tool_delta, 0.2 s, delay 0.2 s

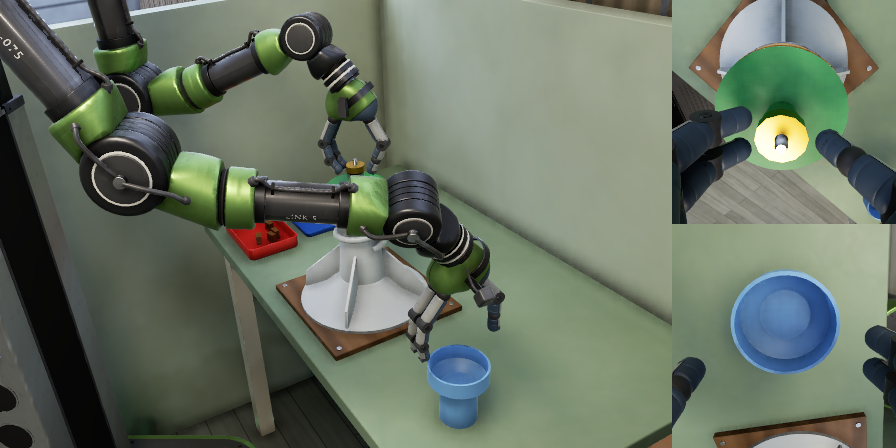R 126 610 772, -1 100 1, -92 -1 -38, 105, tips 0 -62 145, 12 60 147, -12 60 147. L -4 468 1085, 0 100 0, 92 0 -39, 42, tips 0 30 145, 12 -29 147, -12 -29 147. Base. Camera 759, -4 47 88, 100 8 0

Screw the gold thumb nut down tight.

R509500515500501510501t500500501i500500500m500500500 L500500500500500500501t500500500i500500500m500500500 B500500500
